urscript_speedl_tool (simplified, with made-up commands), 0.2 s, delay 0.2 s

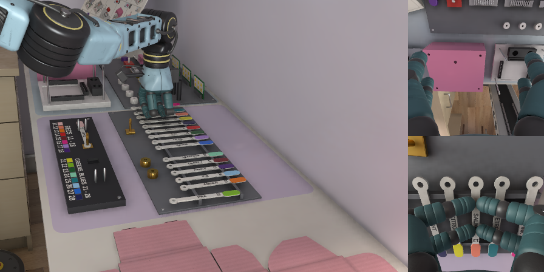R -83 429 975, 0 100 0, -37 0 93, 0, tips 19 -8 109, 19 8 108, -19 8 109, -19 -8 109. L -260 192 1292, 0 100 0, 38 0 -92, 112, tips 19 66 131, 19 -66 131, -19 -66 131, -19 66 131. Base. Camera 1216, 3 43 90, 100 -8 0

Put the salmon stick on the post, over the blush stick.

right: speedl(in_tool([0.081, -0.029, -0.085, 0.00, 0.01, -0.77]), a=5)
right: rq_move(255)
right: set_thumb([0.000, 0.000, 0.000])
right: set_index([0.000, -0.005, -0.001])
right: set_middle([0.000, -0.005, -0.006])
right: set_ring([0.000, 0.005, -0.001])
left: speedl(in_tool([0.000, 0.000, 0.000, 0.00, 0.00, 0.00]), a=5)
left: rq_move(0)
left: set_thumb([0.000, 0.000, 0.000])
left: set_index([0.000, 0.000, 0.000])
left: set_middle([0.000, 0.000, 0.000])
left: set_ring([0.000, 0.000, 0.000])
set_base([0.000, 0.000, 0.00])
